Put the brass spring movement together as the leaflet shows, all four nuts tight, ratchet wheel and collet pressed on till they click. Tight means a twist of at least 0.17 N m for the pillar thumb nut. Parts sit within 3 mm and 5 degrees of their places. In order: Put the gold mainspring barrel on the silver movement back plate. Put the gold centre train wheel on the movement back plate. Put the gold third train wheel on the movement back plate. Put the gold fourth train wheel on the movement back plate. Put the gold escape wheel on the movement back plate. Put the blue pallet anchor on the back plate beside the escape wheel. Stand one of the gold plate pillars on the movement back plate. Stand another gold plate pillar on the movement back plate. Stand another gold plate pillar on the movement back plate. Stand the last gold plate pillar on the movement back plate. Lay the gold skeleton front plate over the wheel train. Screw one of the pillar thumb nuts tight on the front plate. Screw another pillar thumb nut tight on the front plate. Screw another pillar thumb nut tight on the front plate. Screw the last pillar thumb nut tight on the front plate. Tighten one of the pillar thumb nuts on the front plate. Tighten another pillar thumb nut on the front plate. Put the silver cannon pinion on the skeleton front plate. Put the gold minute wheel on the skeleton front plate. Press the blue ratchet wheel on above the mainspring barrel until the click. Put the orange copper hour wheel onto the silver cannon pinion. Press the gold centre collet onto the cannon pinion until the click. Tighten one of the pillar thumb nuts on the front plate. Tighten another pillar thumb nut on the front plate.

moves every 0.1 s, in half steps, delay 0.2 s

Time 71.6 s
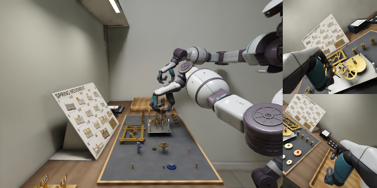C509 R544534577500600500400500494019t524531633i525586635m509554593e675488628 L520558462486599491599514509000t524458633i528433635m509444578e584545363

L500496500500492500500
hold
hold
hold
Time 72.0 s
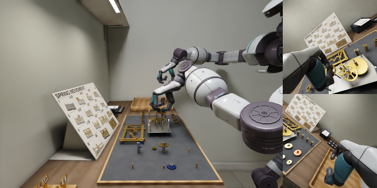C509 R544534577500600500400500494019t524531633i525586635m509554593e675488628 L520557462487599491598514515000t524458633i528433635m509444578e583544365

hold
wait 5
L498504500503500495500
L498506498507500493500
L498506498507500493500
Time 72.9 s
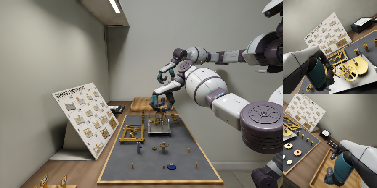C509 R544534577500600500400500494019t524531633i525586635m509554593e675488628 L520557462487599491598514515000t524458633i528433635m509444578e583544365

L498504498503500495500
L498504500502500498500
L500504500
L500506500500510500500
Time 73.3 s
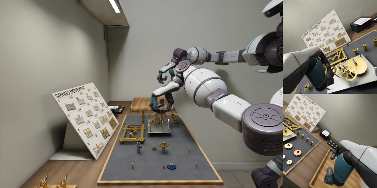C509 R544534577500600500400500494019t524531633i525586635m509554593e675488628 L520558462492600494598509515000t524458633i528433635m509444578e584546365

L500510500500520500500
L500510498500526500500
L500508498502526500500
L500506500502524500500
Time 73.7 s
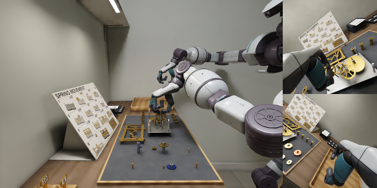C509 R544534577500600500400500494019t524531633i525586635m509554593e675488628 L519560462491599495600509503000t524458633i528433635m509444578e585546361

L500504500502518500500
L500500500502510500500e504492483
hold
hold
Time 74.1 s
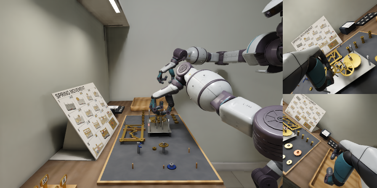C509 R544534577500600500400500494019t524531633i525586635m509554593e675488628 L519561462491600497599509490000t524458633i528433635m509444578e587545357

L502502500500500500500
hold
L500510500
L500522500
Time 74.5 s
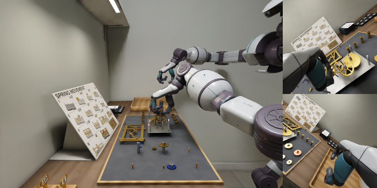C509 R544534577500600500400500494019t524531633i525586635m509554593e675488628 L519561462491600497599509490000t524458633i528433635m509444578e587545356

L502534500
L502538500
L502534498
L502524498
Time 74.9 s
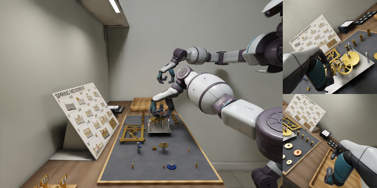C509 R544534577500600500400500494019t524531633i525586635m509554593e675488628 L519567462491600497599509490000t524457633i528433635m509444578e589548356

hold
hold
hold
hold
hold
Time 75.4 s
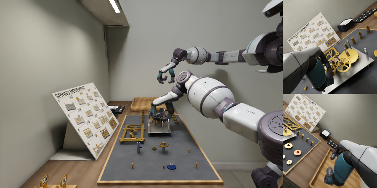C509 R544534577500600500400500494019t524531633i525586635m509554593e675488628 L519570462491600497599509490000t524457633i527432635m509444578e590549356

L502504500500502500500t501495498i501506497
L502504500498504500500t499500500i500501500
Lt500501500i500499500
L500504498
Lt500501500i500499500
L500500498t500502500i500499500
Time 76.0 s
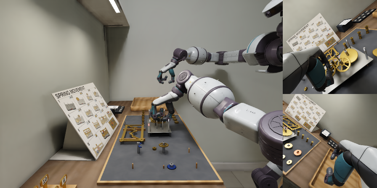C509 R544534577500600500400500494019t524531633i525586635m509554593e675488628 L519570462490599497599509488001t524458633i527431635m509444578e590549355

L500488498t500506501i499495500m500500501
L499472496500502500500t500510501i498488499m500501506
L498448486500506498500t500511501i498485499m500502509e488470484
L498436468500510498500t500510501i498487500m500502509e491460465
L495452436501520496500t500510502i499490501m500501508e515462431
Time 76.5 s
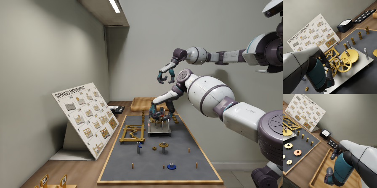C509 R544534577500600500400500494019t524531633i525586635m509554593e675488628 L519566461491600497599509487012t524465633i526422635m509445582e589546354

L493478406501528494500t500506500m500500506e541466403
L493494390501532494500t500502499
L495498390501532494500
L495502392501532492500t500499499
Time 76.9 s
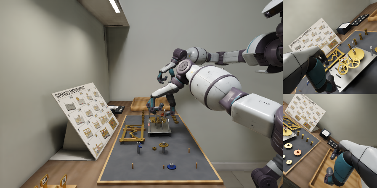C509 R544534577500600500400500494019t524531633i525586635m509554593e675488628 L518557447493600498595506471027t524476634i525410635m509446592e595538336

L493500392501534492500t500499500
L491504392503534494500
L491514394503530494500e557466433
L494540416501524494500e548480453
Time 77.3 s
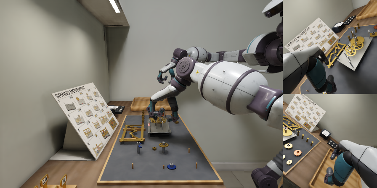C509 R544534577500600500400500494019t524531633i525586635m509554593e675488628 L517558423497600498585502448026t524475633i525410635m509446592e608531318

L496560442501518496500
L498560470
L499544490
L500520500500500500500
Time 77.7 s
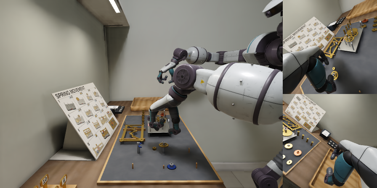C509 R544534577500600500400500494019t524531633i525586635m509554593e675488628 L516567408500600500576500435026t524474634i525410635m509446592e616530311

hold
hold
hold
hold
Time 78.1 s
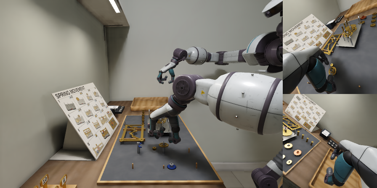C509 R544534577500600500400500494019t524531633i525586635m509554593e675488628 L516571407500600500575500434026t524474634i525410635m509446592e617531311

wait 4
L498506502
L497512505
L496518503
L498520500
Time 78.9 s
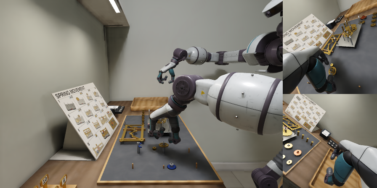C509 R544534577500600500400500494019t524531633i525586635m509554593e675488628 L516572408500600500575500434026t524474634i525410635m509446592e617531312

L500520500
L502516500
L500512500
L500508500
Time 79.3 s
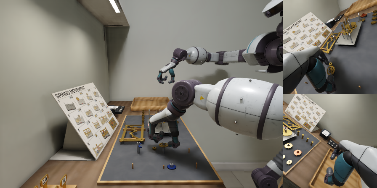C509 R544534577500600500400500494019t524531633i525586635m509554593e675488628 L516575408500600500575500434026t524474634i525410635m509446592e617533312

L500504502
hold
hold
hold
Lt500496500i500504500
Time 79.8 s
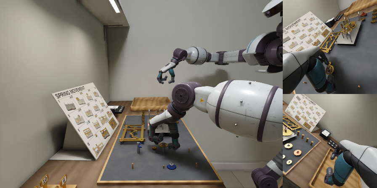C509 R544534577500600500400500494019t524531633i525586635m509554593e675488628 L516577408500600500575500434026t524474634i525410635m509446592e617533312

Lt500495500i500505500
Lt500495500i500505500
Li501505500
Lt500498500i501505500
Lt500498500i501505500
Lt500502499i500501499
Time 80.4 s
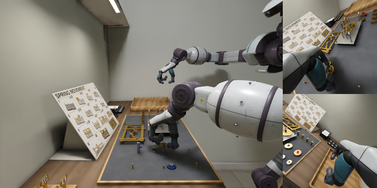C509 R544534577500600500400500494019t524531633i525586635m509554593e675488628 L516577408500600500575500434017t524469634i526416635m509446592e617533312

Lt500499498i500502498m500500498
Lm500500496
Lt500497499i500503499
Li500504500m500500496
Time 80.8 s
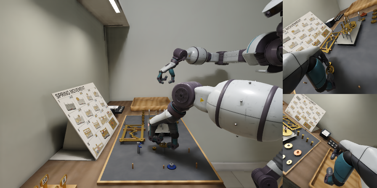C509 R544534577500600500400500494019t524531633i525586635m509554593e675488628 L516577408500600500575500434017t524469633i526418634m509446592e617533312

Lt500497499m500500496
Lt500496499i501506498m500500496
Li501506498m500500496
Lm500500497
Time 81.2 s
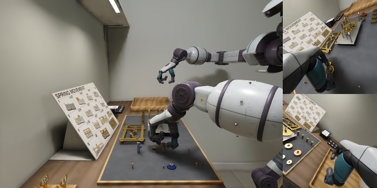C509 R544534577500600500400500494019t524531633i525586635m509554593e675488628 L516576408500600500575500434015t524468633i526418635m509446586e617533312

Lt500496498i501507497m500499497
L500504500
Lt500495498i501508497m500499497
L500498500
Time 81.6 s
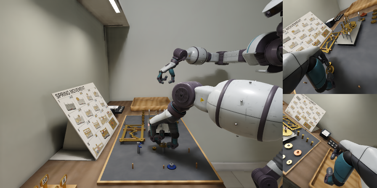C509 R544534577500600500400500494019t524531633i525586635m509554593e675488628 L516576408500600500575500434015t524467633i526418635m509445582e617533312

L500488500
L498468502
L499448504
L499440522
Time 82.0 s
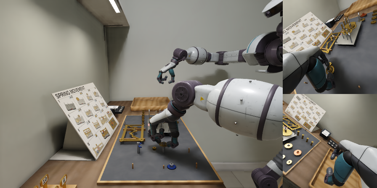C509 R544534577500600500400500494019t524531633i525586635m509554593e675488628 L516573408500600500575500434016t524468634i526419635m509444580e617532312

L497440553e459488524
L495452579e445496540
L495462592
L497468595
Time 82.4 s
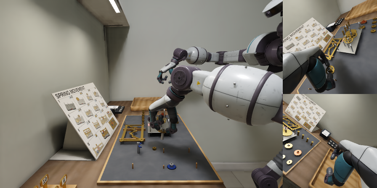C509 R545534577500600500400500494019t524531633i525586635m509554593e675488628 L515561418500600500576500434015t524468634i526419635m509444580e609530317

L497468595
L497470595
L495470596
L497482591e450500562
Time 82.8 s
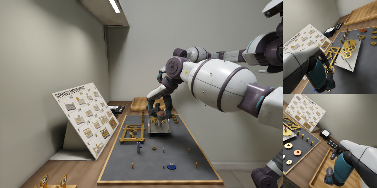C509 R544534577500600500400500494019t524531633i525586635m509554593e675488628 L515555438501600500576500434015t524468634i526419635m509444580e597532330

L497500581e463504554
L498520555
L499526524
L501524504
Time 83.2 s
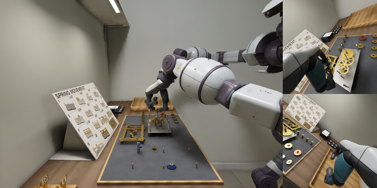C509 R544534577500600500400500494019t524531633i525586635m509554593e675488628 L514554455501600500575499434015t524468634i526419635m509444580e588533343

hold
L502502500
hold
hold
